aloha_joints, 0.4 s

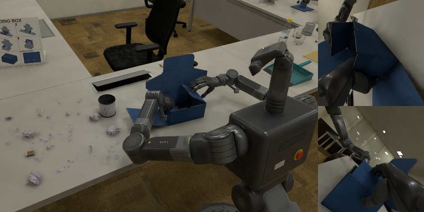R joints 54 39 -42 86 131 -57 -82, 540 -78 113, 17 73 -66, -3 68 73, 84, tips 15 -2 124, 21 97 125, 4 97 125, -12 97 122, -28 95 107. L joints 68 37 -61 91 79 -53 -62, 593 92 21, 50 -5 -87, 7 100 -2, 0, tips 16 -36 123, 21 -47 124, 4 -48 124, -13 -47 121, -26 -49 108. Torso joints 179. Base. Camera -370 760 963, 66 -43 -61, -51 -86 6
[1.178, 0.653, -1.067, 1.593, 1.380, -0.918, -1.088, 0.00, 0.016, -0.036, 0.123, 0.021, -0.047, 0.124, 0.004, -0.048, 0.124, -0.013, -0.047, 0.121, -0.026, -0.049, 0.108, 0.948, 0.687, -0.729, 1.503, 2.294, -0.988, -1.423, 0.87, 0.015, -0.002, 0.124, 0.021, 0.097, 0.125, 0.004, 0.097, 0.125, -0.012, 0.097, 0.122, -0.028, 0.095, 0.107, 0.179, 0.000, 0.000, 0.000]

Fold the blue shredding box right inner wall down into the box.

[1.175, 0.653, -1.068, 1.591, 1.379, -0.914, -1.092, 0.00, 0.018, -0.061, 0.112, 0.018, -0.027, 0.112, 0.005, -0.042, 0.120, -0.012, -0.043, 0.119, -0.027, -0.049, 0.108, 1.084, 0.761, -0.913, 1.669, 2.024, -0.857, -1.103, 0.73, 0.015, 0.003, 0.124, 0.021, 0.088, 0.125, 0.004, 0.089, 0.125, -0.012, 0.088, 0.122, -0.027, 0.086, 0.109, 0.179, 0.000, 0.000, 0.000]
